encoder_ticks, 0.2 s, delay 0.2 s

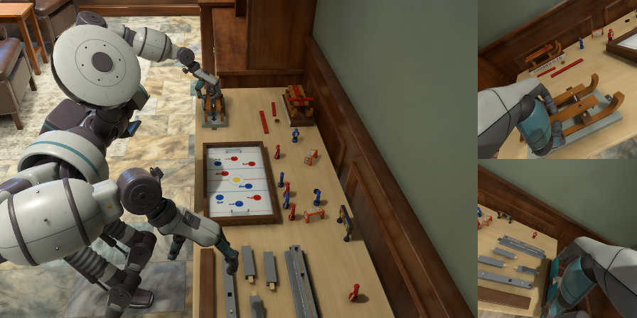R joints 56 111 -3 131 94 -63 42, 543 -400 351, 0 0 -100, 100 0 0, 119, tips 21 -14 152, 30 130 154, 6 130 155. L joints 100 132 -94 110 115 -33 -19, 287 774 77, -1 -10 -99, -97 -26 4, 7, tips 24 -38 133, 27 -75 135, 9 -56 79. Torso joints 347. Base. Camera 711 -965 1127, -12 77 -63, 99 16 2
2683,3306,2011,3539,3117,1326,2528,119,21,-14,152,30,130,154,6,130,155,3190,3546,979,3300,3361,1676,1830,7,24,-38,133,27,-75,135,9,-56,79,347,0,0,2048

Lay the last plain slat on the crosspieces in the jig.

2682,3306,2012,3539,3117,1326,2528,119,21,-14,152,30,130,154,6,130,155,3187,3545,980,3299,3361,1674,1832,8,24,-37,133,27,-76,135,9,-56,79,347,0,0,2048
